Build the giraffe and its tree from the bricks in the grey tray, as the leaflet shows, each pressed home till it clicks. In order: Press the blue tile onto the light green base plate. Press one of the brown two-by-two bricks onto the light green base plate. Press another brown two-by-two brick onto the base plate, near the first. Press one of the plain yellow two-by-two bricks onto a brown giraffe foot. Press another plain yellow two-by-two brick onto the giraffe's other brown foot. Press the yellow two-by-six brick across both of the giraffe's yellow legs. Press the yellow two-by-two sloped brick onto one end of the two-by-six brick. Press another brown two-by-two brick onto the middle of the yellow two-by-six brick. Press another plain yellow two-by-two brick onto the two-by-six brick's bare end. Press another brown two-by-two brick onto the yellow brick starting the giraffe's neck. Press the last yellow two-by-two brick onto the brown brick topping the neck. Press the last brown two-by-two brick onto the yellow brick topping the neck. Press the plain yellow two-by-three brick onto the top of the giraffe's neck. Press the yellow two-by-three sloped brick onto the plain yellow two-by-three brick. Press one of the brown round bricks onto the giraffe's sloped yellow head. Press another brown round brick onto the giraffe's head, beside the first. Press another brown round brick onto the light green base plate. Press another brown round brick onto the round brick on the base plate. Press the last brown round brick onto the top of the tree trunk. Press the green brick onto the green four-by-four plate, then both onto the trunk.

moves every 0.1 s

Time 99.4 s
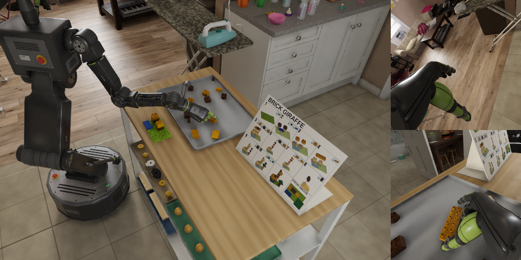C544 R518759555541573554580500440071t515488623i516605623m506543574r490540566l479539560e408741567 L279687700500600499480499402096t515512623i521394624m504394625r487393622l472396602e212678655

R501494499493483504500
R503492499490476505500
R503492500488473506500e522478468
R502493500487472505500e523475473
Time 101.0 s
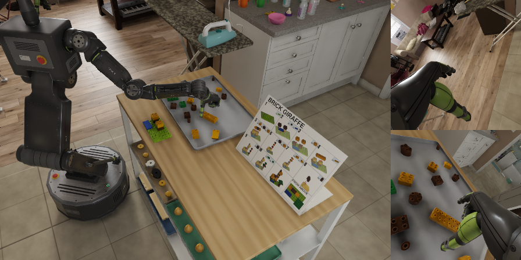C544 R519752556500600500563500578071t515488623i516605623m506543574r490540566l479539560e433711543 L279686700500600500480499402096t515512623i521394624m504394625r487393622l472396602e212678655

hold
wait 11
Rm500500501
Ri502500500m500501509
Ri505501501m499512533
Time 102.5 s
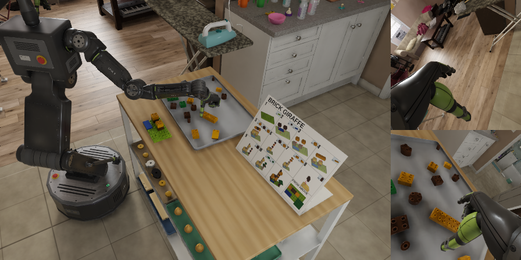C544 R519752556500600500563500578071t515488623i516605623m506543575r490540566l479539560e433711543 L279686700499600500480499402096t515512623i521394624m504394625r487393622l472396602e212678655

Ri507501501m499541547
Ri506500501m500554538
Rm501548517
Rm501527502
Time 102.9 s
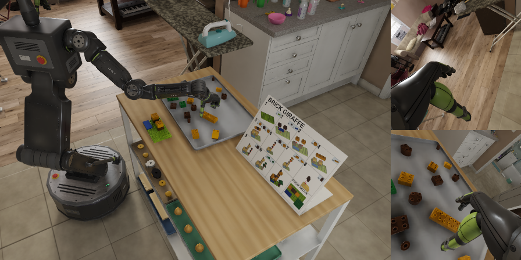C544 R519752556500600500563500578096t515488623i523606624m505594625r490540566l479539560e433711543 L279686700499600500480499402096t515512623i521394624m504394625r487393622l472396602e212678655

Rm501512500
hold
hold
hold
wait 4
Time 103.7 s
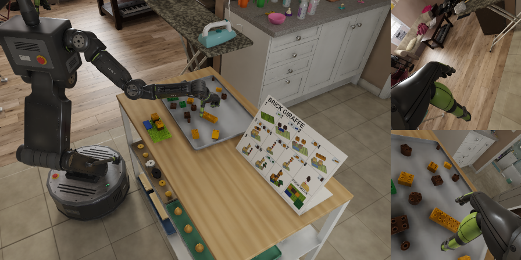C544 R519752556500600500563500578096t515488623i524606624m506607625r490540566l479539560e433711543 L279686700499600500480499402096t515512623i521394624m504394625r487393622l472396602e212678655

R499503500t500516502i500490501m500489500
R499507500t500518502i500489501m500488500
R499506500t500515501i500487500m500489500
Rt500511500i500489500m500488500
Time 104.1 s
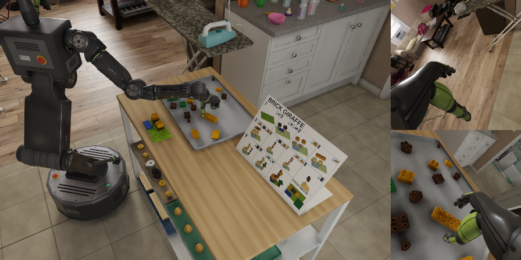C544 R519755556500600500563500578072t515506625i524592625m506594625r490540566l479539560e433712543 L279686700499600500480499402096t515512623i521394624m504394625r487393622l472396602e212678655

Rt500512500i500489500m500488500
Rt500507500i500488500m500488500
Rt500505500i500490500m500489500
Rt500503500i500495500m500495500
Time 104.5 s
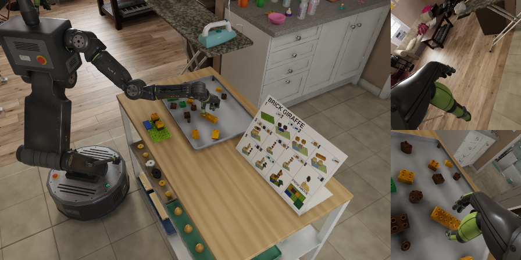C544 R519755556500600500563500578048t515515625i524578626m506579626r490540566l479539560e433712543 L279686700500600500480499402096t515512623i521394624m504394625r487393622l472396602e212678655

Ri500497500m500496500
Rt500498500i500499500m500499500
Rt500504499i500496499m500496499l500500499
R500499501t500504499i500498499m500498499
R500500502t501510499i500496500m500496499r500501498l500500498
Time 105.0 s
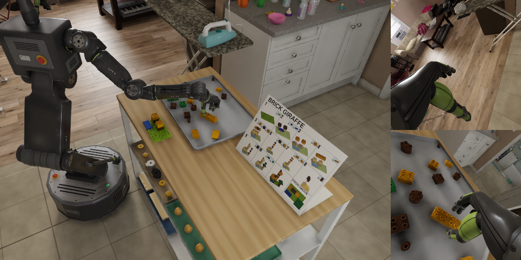C544 R519755556500600500563500578041t515518624i524574625m506575625r490540566l478539559e433712543 L279686700499600500480499402096t515512623i521394624m504394625r487393622l472396602e212678655

R500501502t500499501i500502501m500501501r499500500l500500501
R500501501t500497501r500500501
R500501502
R500502502m500501500
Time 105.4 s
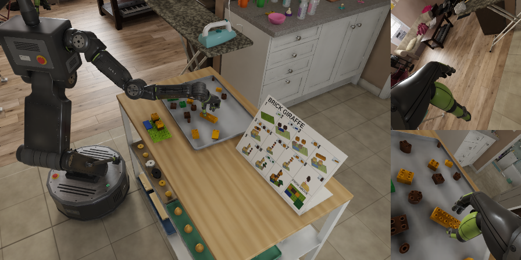C544 R520756557500600500563500578042t515518625i524576626m506576626r490540566l478539560e434712544 L279686700499600500480499402096t515512623i521394624m504394625r487393622l472396602e212678655

R500504501
R499507501
R499512500
R499514499t500508500i500492500m500492500
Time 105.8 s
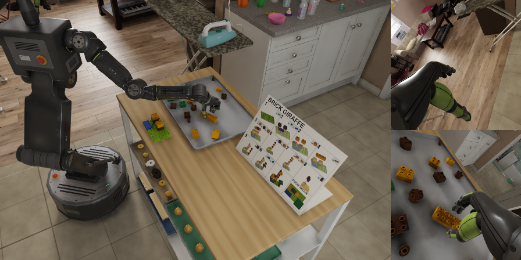C544 R520760557500600500563500578043t515518625i524576626m506576626r490540566l478539560e434712545 L279686700500600500480499402096t515512623i521394624m504394625r487393622l472396602e212678655

R499510500t500513500i500487500m500488500
R499505501t500513500i500487500m500487500
R499502500t500504499i500497499m500498499r500500499l501500499
Rt501517494i499494497m500495496r500500497l501500498
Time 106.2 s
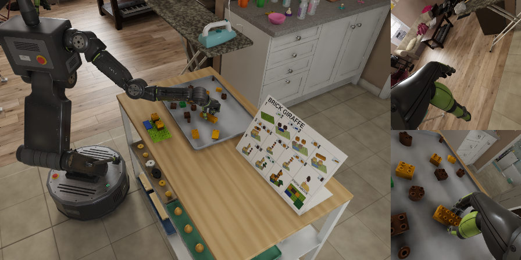C544 R520763557500600500563500578028t515524626i524567626m506567626r490540566l479539560e434713546 L279686700500600500480499402096t515512623i521394624m504394625r487393622l472396602e212678655

Rt503529489i498488495m499490494l501500497
R499497500t504533487i498485495m499486494r500500497
R499486500i498484495m499485495r500500497l500500497
R496475498r500500497
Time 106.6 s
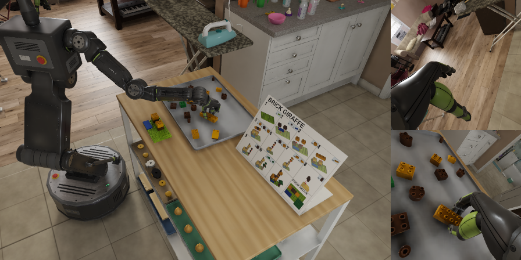C544 R520762557500600500563500578026t515527624i524567625m506568624r490540563l479539557e434713545 L279686700499600500480499402096t515512623i521394624m504394625r487393622l472396602e212678655

R484468490500503499500r500500497l500500498
R471469480501506500500m500485494r500500497l501501498
R460476472501508500500
R452483469500509500500i498483495r500501497l500501498
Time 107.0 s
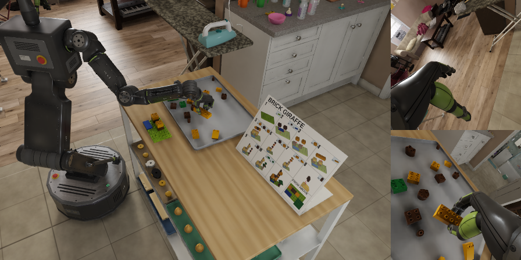C544 R509749549501600500569499573025t515527624i524567625m507568625r491540559l479540554e423718536 L279686700500600500480499402096t515512623i521394624m504394625r487393622l472396602e212678655

R447488472500511501500
R444490478501512501500
R441493487501512500500r499501499l500501499e448524496
R439495496501511500500e447524503
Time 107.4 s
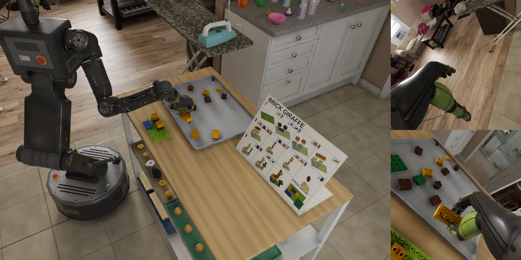C544 R485745540501600501580499560025t515527624i524567625m507568625r490541557l479541552e400728530 L279686700499600500480500402096t515512623i521394624m504394625r487393622l472396602e212678655

R439497506501511501500e447521507
R442499511500510501500r500502499l500500499e449518511
R450504512500507501500e454515514
R461509510501505501500e461511515
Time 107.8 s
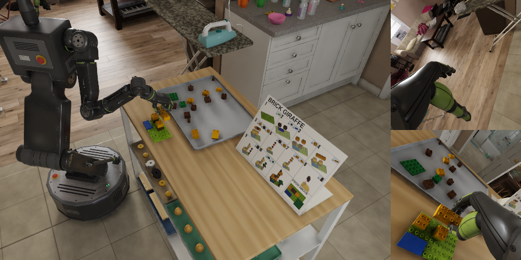C544 R460744543502600500588498548025t515527624i524567625m507568625r490543556l478541551e378737535 L278686700500600500480500402096t515512623i521394624m504394625r487393622l472396602e212678655

R477513506
R490514503
R498509501
R500503500500500501500
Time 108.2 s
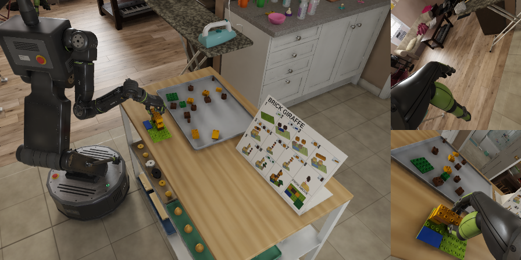C544 R453749545501600501589498546025t515527624i524567625m507568625r490543556l478541551e370739539 L278686700500600500480500402096t515512623i521394624m504394625r487393622l472396602e212678655

hold
hold
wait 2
R501500501
R502500501
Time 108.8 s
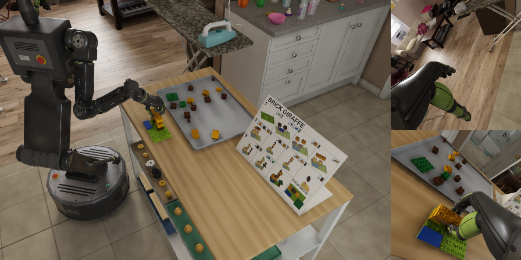C544 R453750545501600501589499546025t515527624i524567625m507568625r490543556l478541551e370739539 L278686700500600500480500402096t515512623i521394624m504394625r487393622l472396602e212678655

hold
hold
hold
R500503500e500504507
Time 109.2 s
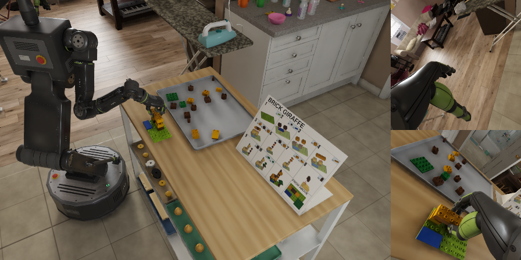C544 R454750545501600501589499546025t515527624i524567625m507568625r490543556l478541551e370739539 L278686700500600500480500402096t515512623i521394624m504394625r487393622l472396602e212678655

R500506500500501499500e500506512
R500506501e500506512
R500504500e502505510
R501502501500500501500
